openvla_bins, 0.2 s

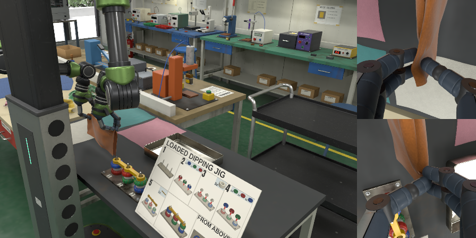R -305 50 1492, 23 79 57, 74 -52 43, 0, tips 0 9 139, 12 16 145, -12 19 145. L -434 -16 1633, 23 79 57, -73 52 -44, 1, tips 0 14 144, 12 -5 145, -12 -3 146. Base. Camera 814, 2 -91 -41

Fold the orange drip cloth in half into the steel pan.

143 114 128 138 133 117 0 128 128 128 128 128 128 128 128 128 143 114 128 138 133 117 0 128 128 128 128 128 128 128 128 128 128 128 128
